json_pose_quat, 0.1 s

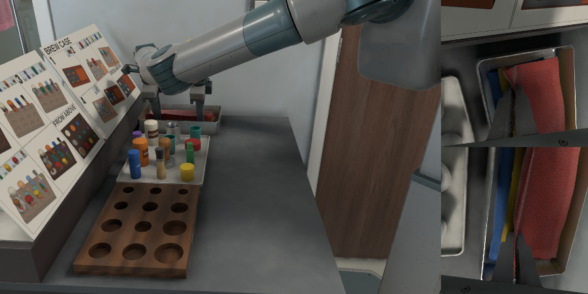R 683 149 51, 25 -23 -94, 69 -64 34, 5. L 792 266 51, 25 -23 -94, 69 -64 34, 5. Base. Camera -319 894 571, 68 -57 -46, -64 -77 1
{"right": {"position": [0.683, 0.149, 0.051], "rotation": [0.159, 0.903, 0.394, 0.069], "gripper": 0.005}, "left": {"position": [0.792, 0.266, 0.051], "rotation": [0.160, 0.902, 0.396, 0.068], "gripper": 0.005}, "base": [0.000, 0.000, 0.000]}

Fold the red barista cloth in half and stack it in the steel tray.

{"right": {"position": [0.683, 0.150, 0.051], "rotation": [0.159, 0.903, 0.394, 0.064], "gripper": 0.020}, "left": {"position": [0.793, 0.267, 0.051], "rotation": [0.160, 0.902, 0.396, 0.067], "gripper": 0.020}}
